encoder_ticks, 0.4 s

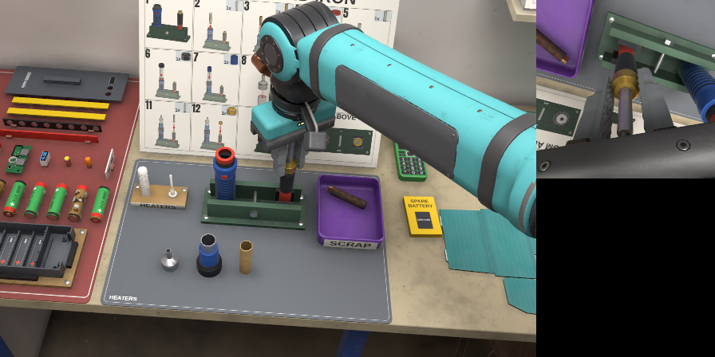R joints 4 8 96 0 76 5, 732 -43 125, -1 0 -100, 14 99 -1, 23. Camera 291 373 814, 49 -42 -77, -60 -80 5
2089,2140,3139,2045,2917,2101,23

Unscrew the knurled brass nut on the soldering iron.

2090,2138,3142,2048,2910,1465,14
